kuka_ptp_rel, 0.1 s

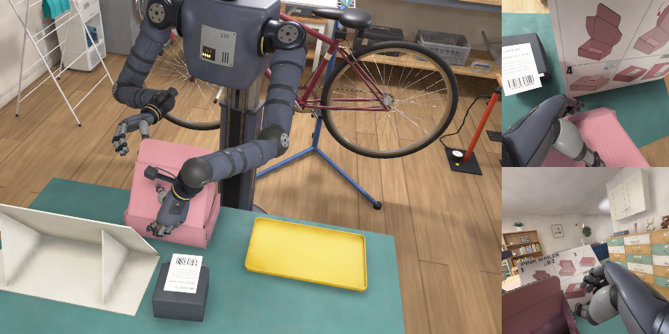R joints 16 25 -52 126 -41 -71 113, 517 -60 196, 73 46 -50, 67 -63 40, 26, tips 15 26 124, 21 67 125, 4 67 125, -13 68 121, -28 69 109. L joints 51 14 -29 62 56 -91 61, 621 79 118, -42 -71 -56, -66 -18 73, 96, tips 15 11 123, 21 -105 125, 4 -105 126, -12 -106 122, -27 -101 104. Torso joints 786. Base. Camera 1345 619 969, -74 -28 -62, -41 91 7

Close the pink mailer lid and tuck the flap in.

R: PTP_REL {A1 1.07, A2 1.15, A3 -0.80, A4 1.06, A5 0.25, A6 0.44, A7 -3.23}
R: GRIP(26.1)
L: PTP_REL {A1 0.09, A2 -0.06, A3 -0.02, A4 -0.21, A5 -0.01, A6 0.04, A7 -0.08}
